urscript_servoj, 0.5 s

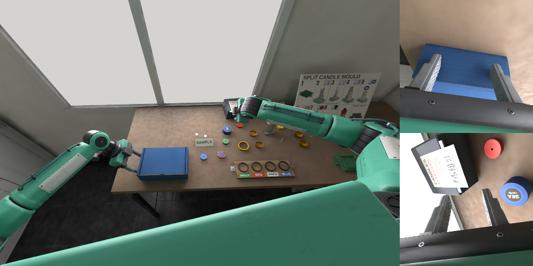R joints 52 55 -71 105 31 -64 -17, 661 -332 124, 62 -10 -78, -75 21 -63, 46. L joints 34 45 -51 100 77 -76 -62, 519 197 48, -8 -44 -89, 98 -18 0, 72. Torso joints 725. Base. Head -12 52. Camera 129 -16 709, 60 -13 -79, -21 -98 0
servoj([0.9134, 0.9662, -1.2433, 1.8294, 0.5358, -1.1089, -0.3015]) # right
rq_move(149) # right
servoj([0.5871, 0.7847, -0.8818, 1.7450, 1.3373, -1.3342, -1.0822]) # left
rq_move(89) # left
set_torso([0.725])
set_base([0.000, 0.000, 0.0000])
set_head([-0.2112, 0.9074])

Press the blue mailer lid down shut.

servoj([0.8931, 1.0452, -1.2549, 1.8284, 0.4604, -0.9519, -0.3991]) # right
servoj([0.5875, 0.7838, -0.8821, 1.7437, 1.3378, -1.3343, -1.0832]) # left
set_base([0.000, 0.000, -0.0001])
set_head([-0.2100, 0.9073])
